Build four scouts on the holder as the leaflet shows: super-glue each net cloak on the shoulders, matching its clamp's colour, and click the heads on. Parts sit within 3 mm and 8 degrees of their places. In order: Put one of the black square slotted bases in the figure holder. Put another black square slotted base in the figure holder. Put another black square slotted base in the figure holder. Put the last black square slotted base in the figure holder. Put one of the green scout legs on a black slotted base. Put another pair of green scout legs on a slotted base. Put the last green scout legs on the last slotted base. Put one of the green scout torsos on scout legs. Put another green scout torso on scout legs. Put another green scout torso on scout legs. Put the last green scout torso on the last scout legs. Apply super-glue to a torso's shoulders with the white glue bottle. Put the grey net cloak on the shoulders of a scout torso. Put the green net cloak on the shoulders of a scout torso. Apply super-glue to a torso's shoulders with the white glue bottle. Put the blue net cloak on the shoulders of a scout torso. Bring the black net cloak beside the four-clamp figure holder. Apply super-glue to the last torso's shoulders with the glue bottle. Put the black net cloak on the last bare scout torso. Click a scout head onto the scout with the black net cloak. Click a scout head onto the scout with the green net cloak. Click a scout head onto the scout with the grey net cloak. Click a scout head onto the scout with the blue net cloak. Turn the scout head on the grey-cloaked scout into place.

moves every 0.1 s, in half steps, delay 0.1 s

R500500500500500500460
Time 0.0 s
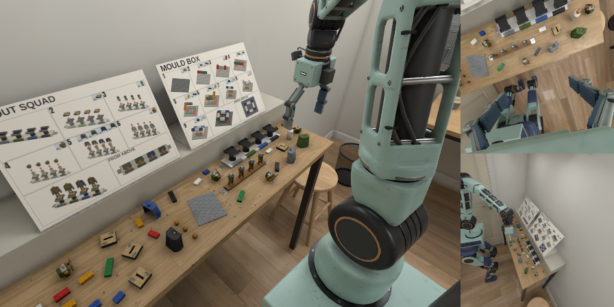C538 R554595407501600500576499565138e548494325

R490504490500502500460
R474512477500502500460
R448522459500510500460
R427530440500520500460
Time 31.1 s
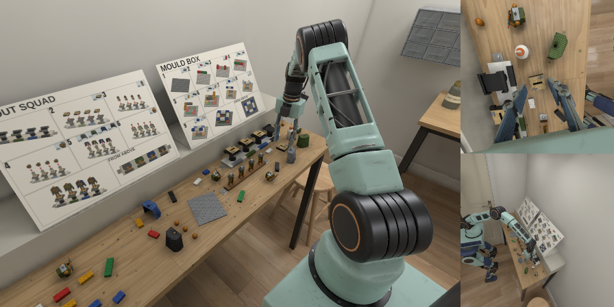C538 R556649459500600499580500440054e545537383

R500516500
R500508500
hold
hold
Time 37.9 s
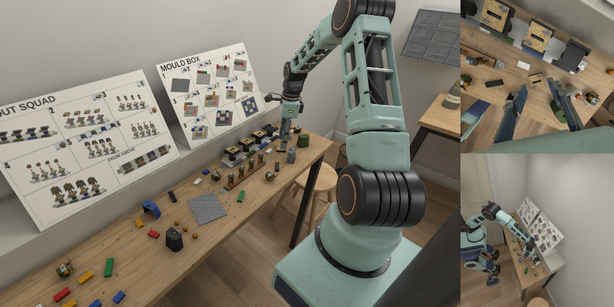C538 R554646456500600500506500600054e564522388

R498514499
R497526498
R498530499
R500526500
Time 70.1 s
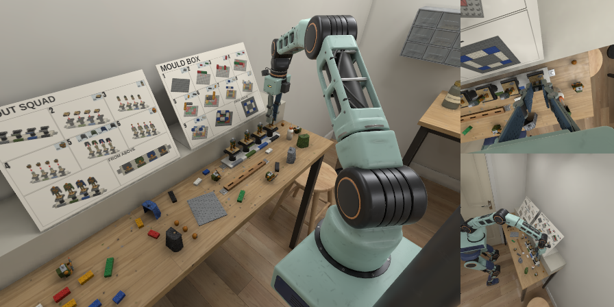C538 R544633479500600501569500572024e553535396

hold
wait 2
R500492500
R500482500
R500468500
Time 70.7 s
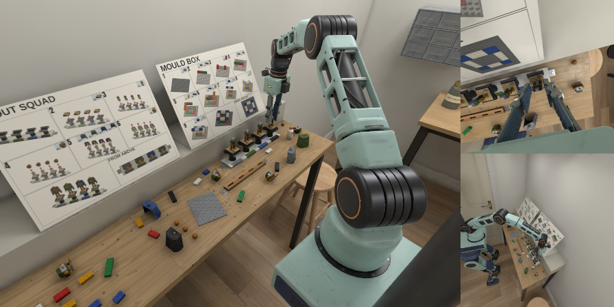C538 R544633479500600501569500572032e553535396

R500458500
R500446500
R500436500
R500432500
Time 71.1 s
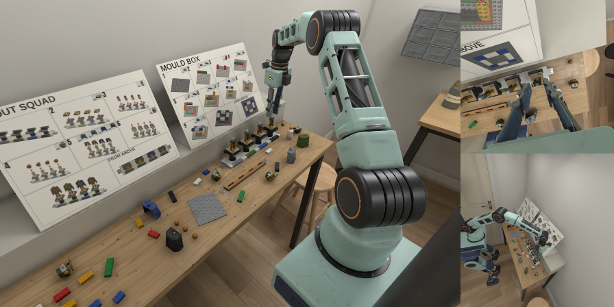C538 R544624479500600501569500572032e554532394

R500436500
R500462500
hold
hold
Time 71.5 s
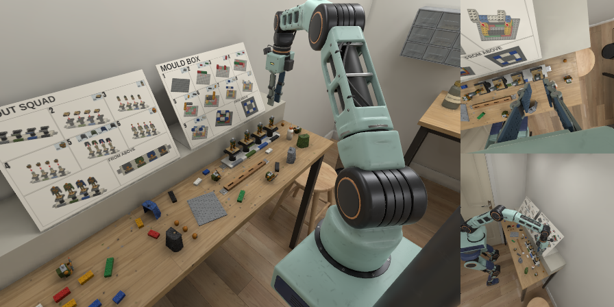C538 R544611479500600501570499572032e554529392

hold
hold
R502500501
R504502501500506500500
R506502502500514500500
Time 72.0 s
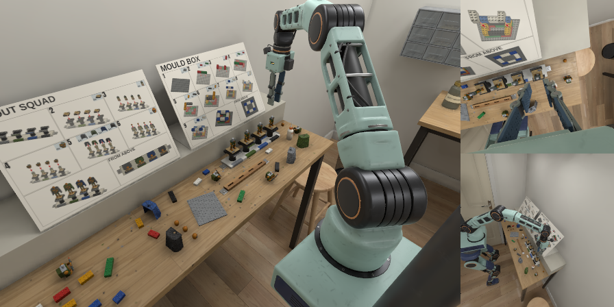C538 R544612480500600501570500572032e554529393

R508502503500520500500
R509504504500526500500e508504503
R512506504500532500500e513504506
R517506504499538502500
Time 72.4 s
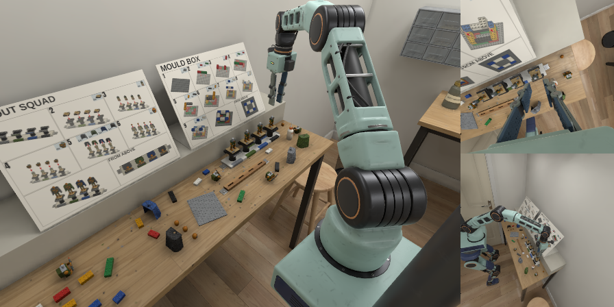C538 R546612480500600501581500559032e555530393

R517506504499546502500
R520506507498552499500
R521506508498556499500e510510507
R521508508500560500500e515506506
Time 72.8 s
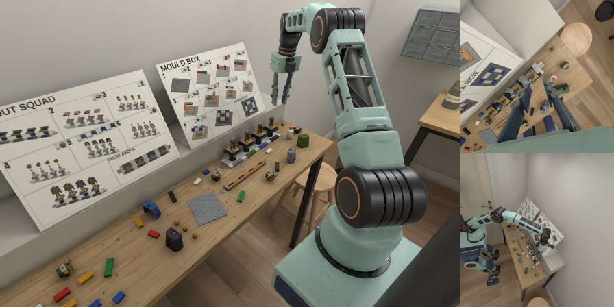C538 R550613481500600500595500532032e556531394

R527510507500566500500e514506505
R527510507499568502500e511508505
R529510508499570502500e511510508
R531510507498574499500e513510506
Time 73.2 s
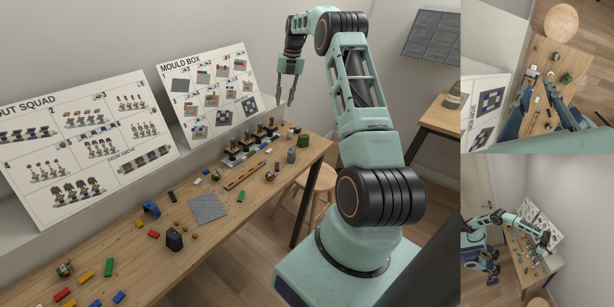C538 R556616483499600500597501477032e559533395

R530510506498576499500e513510506
R530510506500578500500e513508506
R531512507500578500500e514508505
R531510507500578500500e514510508
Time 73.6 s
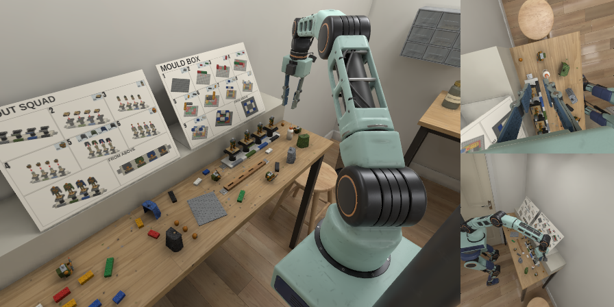C538 R562618484500600500569500428032e561535397

R530510506500576500500e513508506
R528510505500574500500e513508506
R529510503498572499500e513510506
R529510503497568500500e514512505
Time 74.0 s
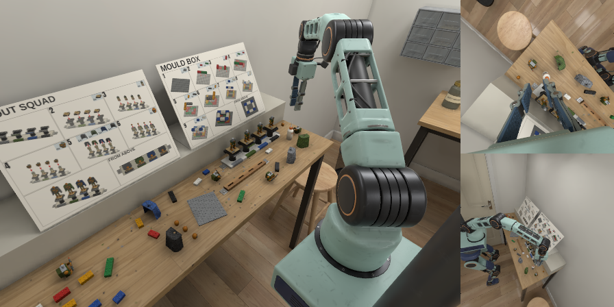C538 R569620485500600500519500402032e564537398

R527510504500566500500e512508504
R527508504500562500500e510506502
R523508502500556500500e509506504
R522508503500552500500e508506503
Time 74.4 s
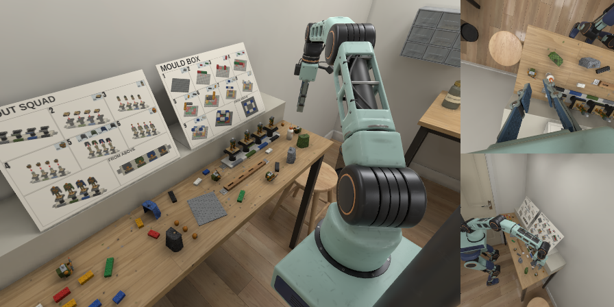C538 R575622486500600500471500404032e567539399

R519508501500546500500e508504503
R516506501500540500500e508504503
R513504502498534499500e506508502
R510502502498528499500
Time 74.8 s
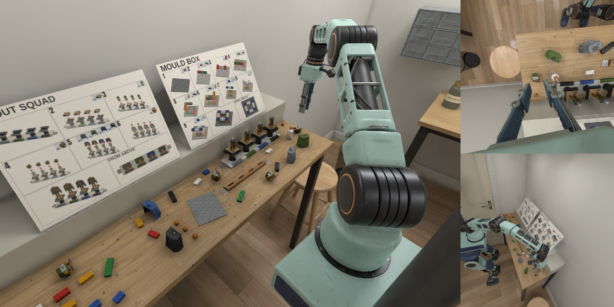C538 R578624486500600500444500417032e569540400

R507502500500522500500
R506504499500514500500
hold
R502500501500502500500
